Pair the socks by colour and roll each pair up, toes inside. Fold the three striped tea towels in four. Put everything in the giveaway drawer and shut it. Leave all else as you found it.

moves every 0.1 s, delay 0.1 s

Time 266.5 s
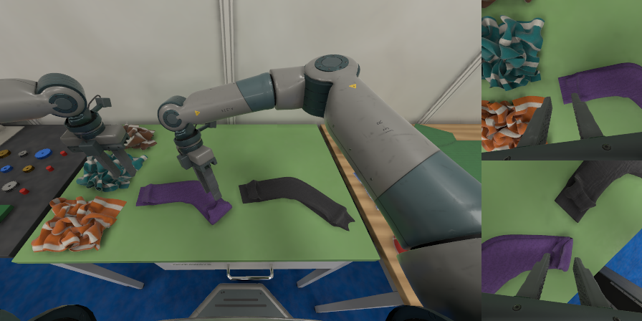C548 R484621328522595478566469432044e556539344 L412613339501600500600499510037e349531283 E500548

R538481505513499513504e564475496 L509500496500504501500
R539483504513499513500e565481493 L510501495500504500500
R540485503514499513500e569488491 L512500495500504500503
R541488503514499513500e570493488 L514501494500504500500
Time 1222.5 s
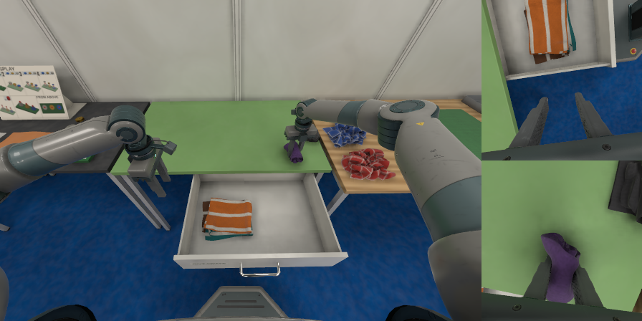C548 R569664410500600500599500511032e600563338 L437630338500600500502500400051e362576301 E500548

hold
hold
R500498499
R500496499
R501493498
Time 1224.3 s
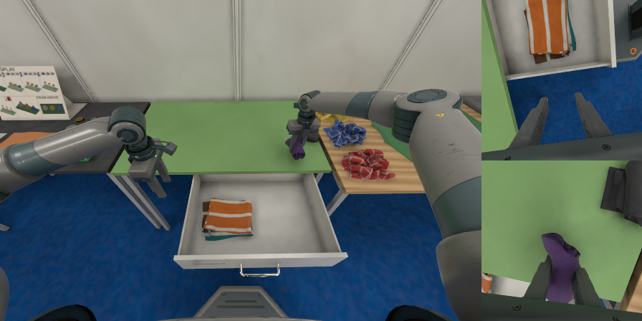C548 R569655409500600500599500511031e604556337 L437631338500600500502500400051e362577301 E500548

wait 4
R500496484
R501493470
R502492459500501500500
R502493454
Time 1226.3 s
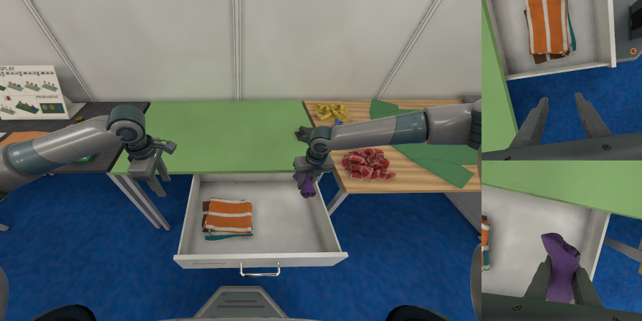C548 R570662357506600500600494507031e630551322 L437629338500600500502500400051e361576301 E500548

R500528461500502497500
R500531464
R500535465500501497500
R500539466500501497500e499538496
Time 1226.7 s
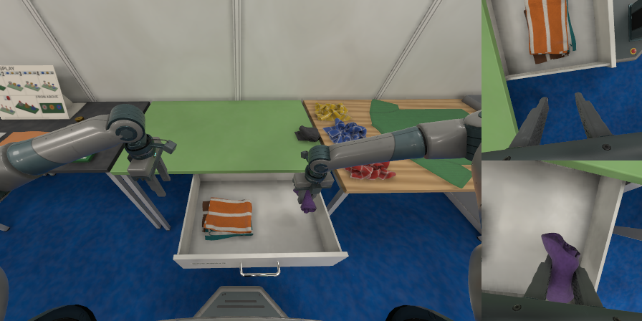C548 R571672345509600500599491505031e631557321 L437629338500600500502500400051e361576302 E500548

R500541469500501497500e498541495
R501542472500502497500e495540496
R501540477500502497500
R501537483501502497500
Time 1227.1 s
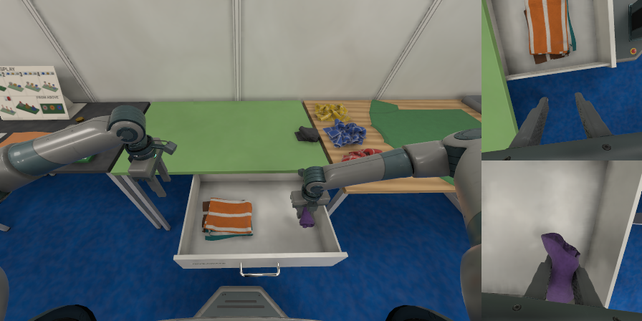C548 R571686336512599500599488504031e630571320 L437630338500600500502500400051e361576301 E500548

R500532488
R500528492
R500525495
R501523496500500500500
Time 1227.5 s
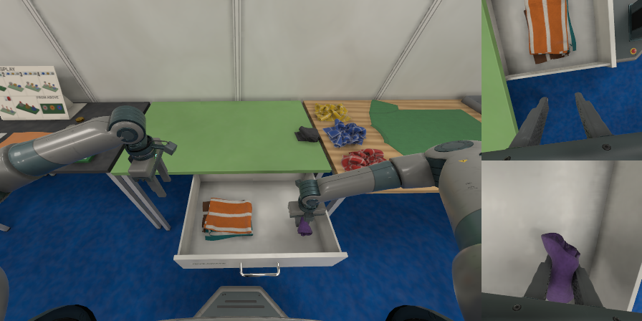C548 R571696333514599500599486502031e628578319 L437630338500600500502500400051e361576301 E500548

R501521497
R501519497e493511502
R501516498
R502514498
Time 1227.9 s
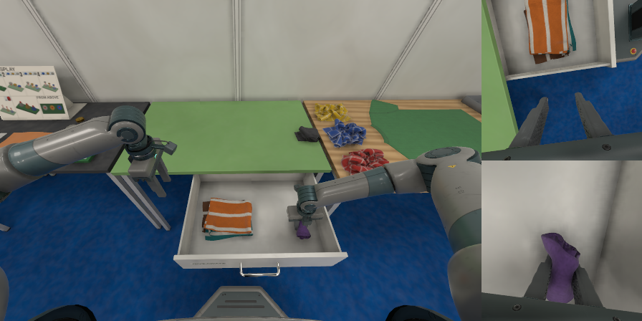C548 R571702333514599500599486503031e626581319 L437630338500600500502500400051e361576301 E500548

hold
hold
hold
R500500500
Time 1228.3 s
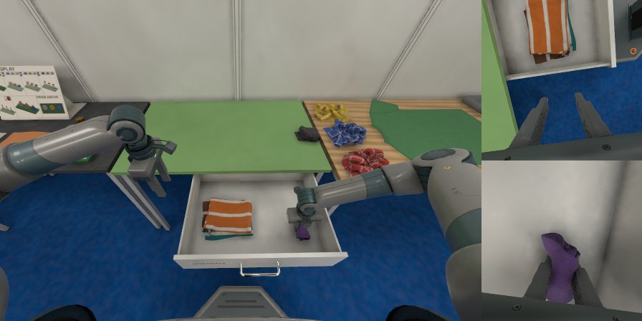C548 R571705332514599500599486503031e625583319 L437630338500600500502500400051e361576301 E500548

hold
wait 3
R500499499500500500508
R500499499500500500515
R500499499500500501500
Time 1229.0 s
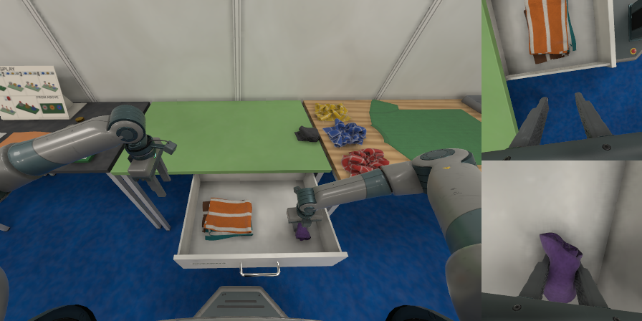C548 R571705332514599500599486503046e625583319 L437630338500600500502500400051e361576301 E500548

R500499499500500501507
hold
R500499499500500501507
hold
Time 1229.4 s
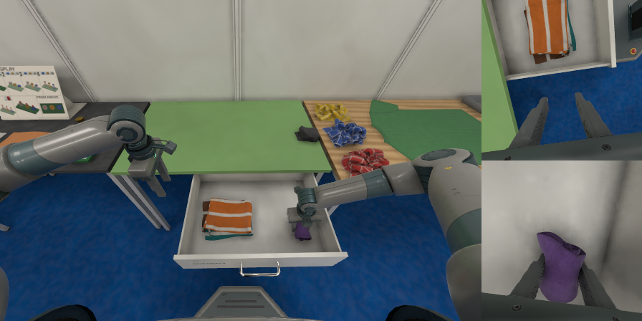C548 R571705332513599500599487503060e626583319 L437630338500600500502500400051e361576301 E500548

R500499500500500501511
hold
R500499500500500501512
R500499499
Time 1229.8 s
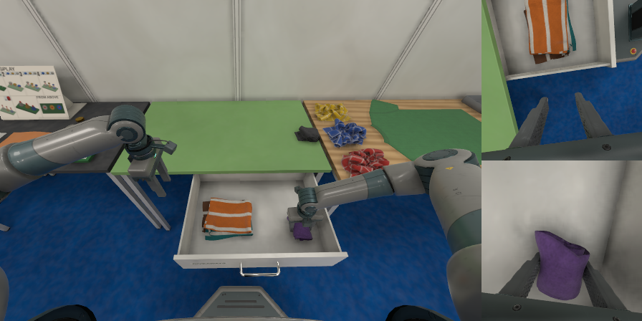C548 R571705332512599500599488503083e626583319 L437630338500600500502500400051e361576301 E500548

R500499499501500501512
R500498499
R500498499500500501512
R500497499
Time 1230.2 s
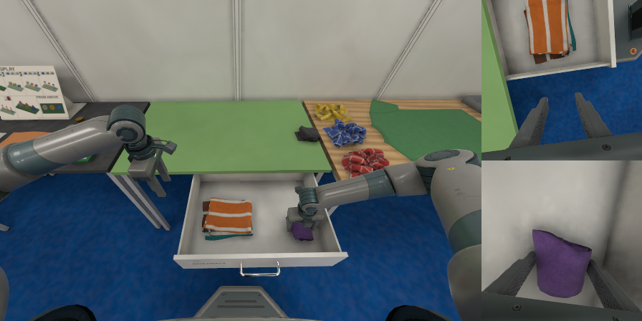C548 R571705332511599500599489503107e627583318 L437630338500600500502500400051e361576301 E500548

R500497499500500501500
R500494499500500501500
R500489499500500502504
R500482499500500502500
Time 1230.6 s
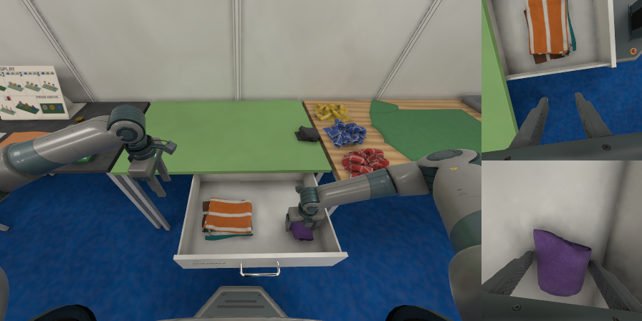C548 R571704332510599500599490503112e628582318 L437630338500600500502500400051e361576301 E500548

R500475499500500502500
R500469499500500502500e511481497
R500465499500500503503e512476497
R500463499
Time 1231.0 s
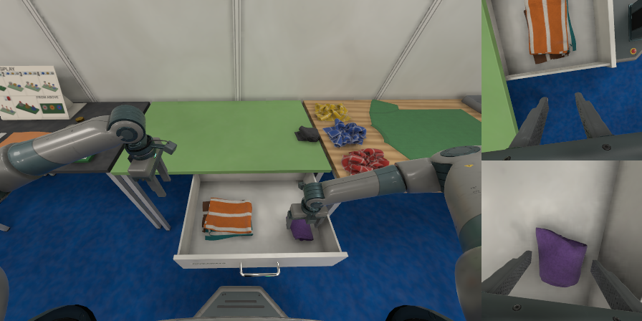C548 R571695332507600500600493503114e632576316 L437630338500600500502500400051e361576301 E500548

R500462500500500503500
R501462501
R502463503500499502500
R504463507500499502500
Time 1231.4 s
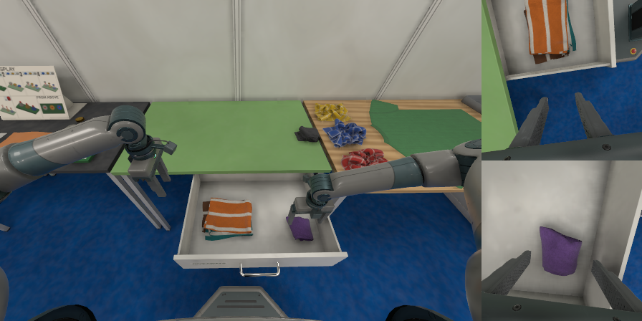C548 R571684333505600500600495503114e635570315 L437630338500600500502500400051e361576301 E500548

R506463511500498502503
R509462516e510471495
R510461520499498502500
R512459524499498502500
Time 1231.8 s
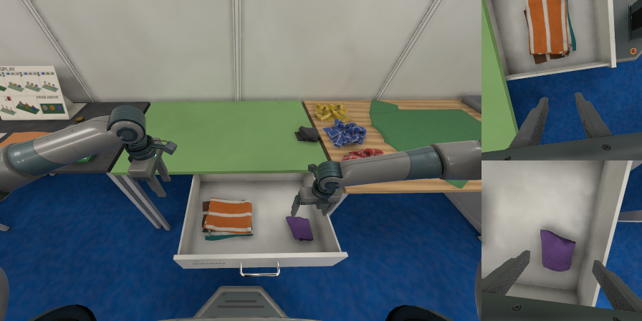C548 R573671338503600500600497505117e640560312 L437630338500600500502500400051e361576301 E500548

R513458527500498502500
R513457530500498502500
R514459529500498502503
R510470522
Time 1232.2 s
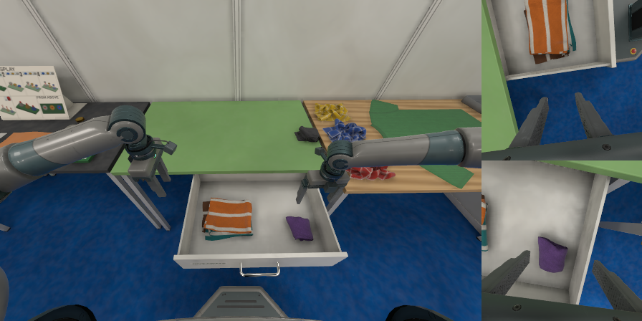C548 R577660346500600500600499507117e643554310 L437630338500600500502500400051e361576301 E500548

R506482512
hold
hold
hold
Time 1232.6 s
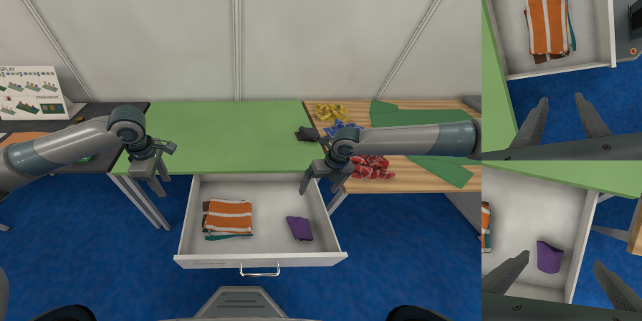C548 R579654350500600500600500508120e644550308 L437630338500600500502500400051e361576301 E500548

hold
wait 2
B503500500
B511498500
B522496500
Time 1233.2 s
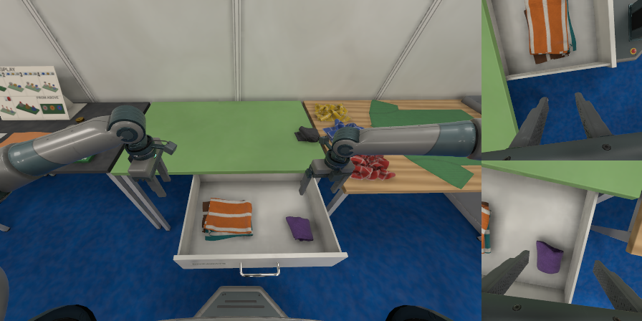C548 R579653350500600500600500508120e644550309 L437630338500600500502500400051e361576302 E500548

B533494500
B542493500
B548492500
B550492501
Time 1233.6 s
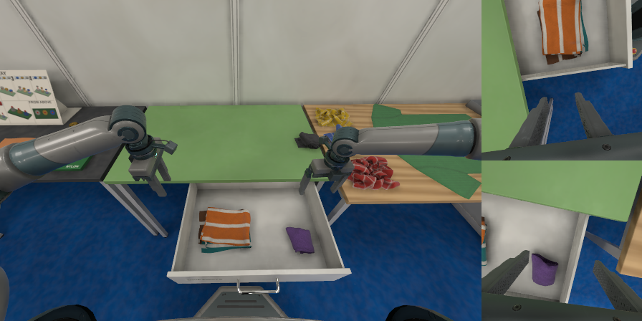C548 R579654351500600500600500508120e644550309 L437630339500600500502500400051e362576302 E500548

B550492501
B546492500
B540493500
B532494500
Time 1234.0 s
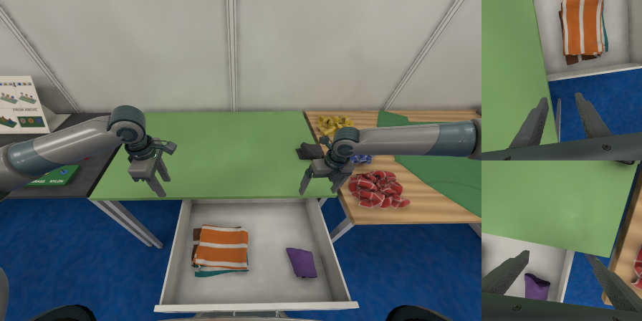C548 R579654350500600500600500508120e644550307 L437630338500600500502500400051e361576300 E500548

B522496500
B510498500
hold
hold
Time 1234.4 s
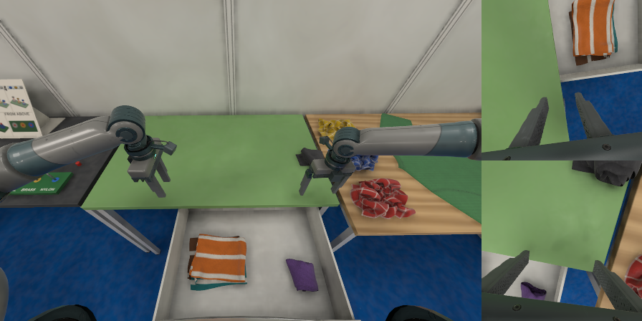C548 R579654349500600500600500508120e644550307 L437630337500600500502500400051e361576300 E500548

hold
hold
hold
hold
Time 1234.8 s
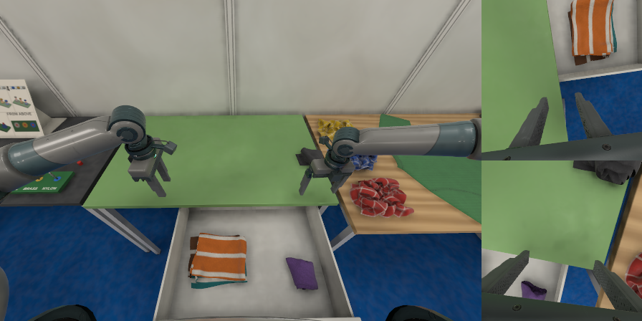C548 R579654350500600500600500508120e644550308 L437630338500600500502500400051e361576301 E500548

hold
hold
R504489511
R508480525500501500503
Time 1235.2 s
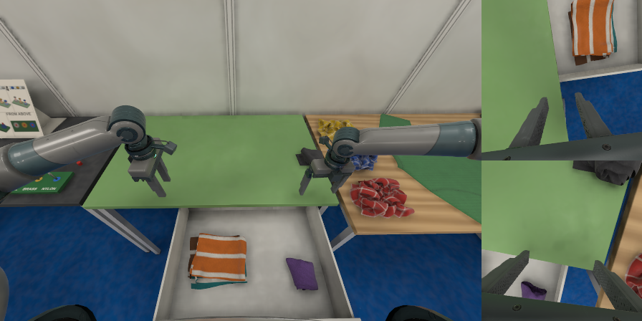C548 R579654350500600500600500508120e644550308 L437630338500600500502500400051e361576302 E500548

R510474536
R511473540
R510476541500501500500
R510480542e486492515
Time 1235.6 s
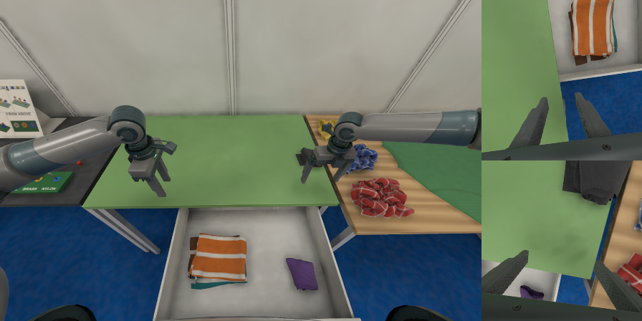C548 R582646361500600500600500507123e643547309 L437630338500600500502500400051e361576301 E500548

R509485543501501499500e483493517
R509489544501502499500e481497519
R509492545e479499520 L500500499
R508492545501502500503
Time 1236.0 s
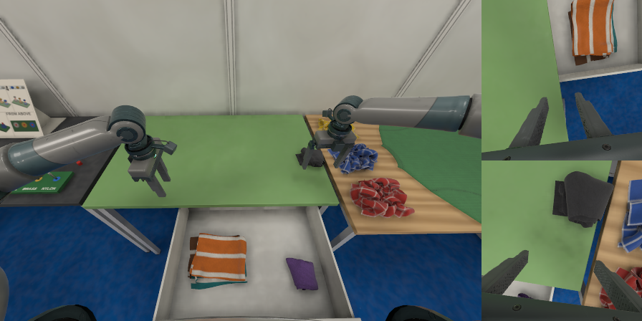C548 R586641377500600500600500505123e637544315 L437630338500600500502500400051e361576301 E500548

R508494546
R507495546501501500500
R506496547501502500500
R505497545
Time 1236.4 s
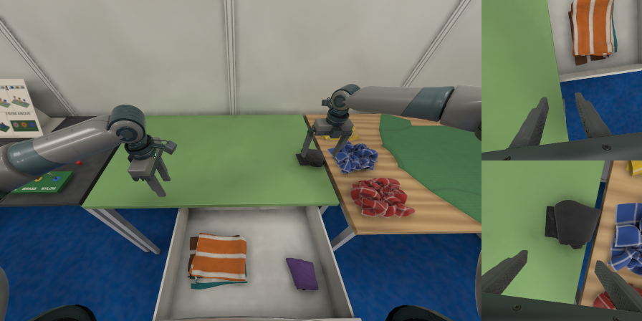C548 R588640392500600500600500504126e630546322 L437630338500600500502500400051e361576301 E500548

R503498532
R502498518
hold
hold
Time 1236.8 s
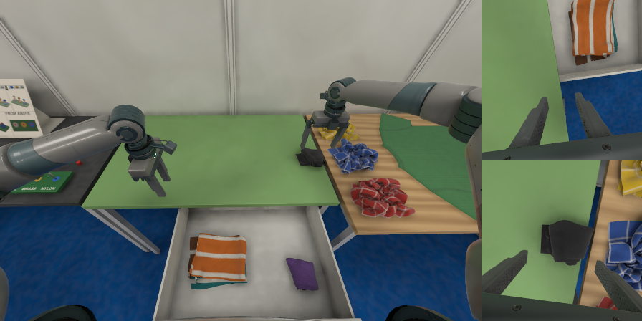C548 R589639400500600500600500503126e624548326 L437630338500600500502500400051e361576301 E500548

hold
hold
R502509502
R505518505e489511508
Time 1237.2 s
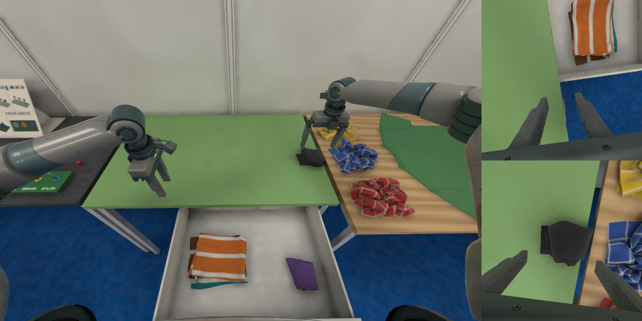C548 R589640401500600500600500502126e624548326 L437630338500600500502500400051e361576301 E500548

R506525507
R506526507
R505525505
R503524503500500499500
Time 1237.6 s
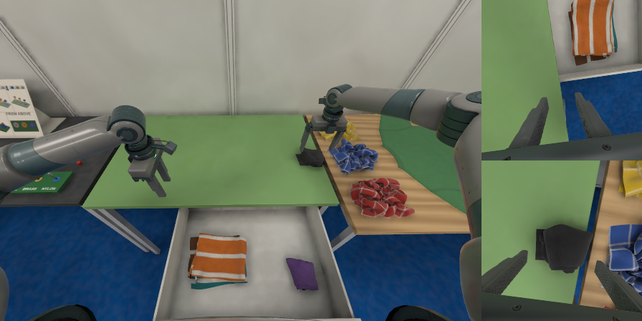C548 R590648403500600500600500502126e622551327 L437630338500600500502500400051e361576301 E500548

R502523502
R501523500
R501522500
R500521499
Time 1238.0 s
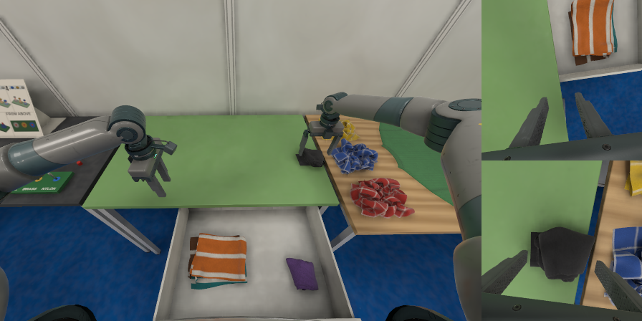C548 R591656404501600500600499502126e619558329 L437630338500600500502500400051e361576301 E500548

R500517499
R499514499
R497509499
R495505499
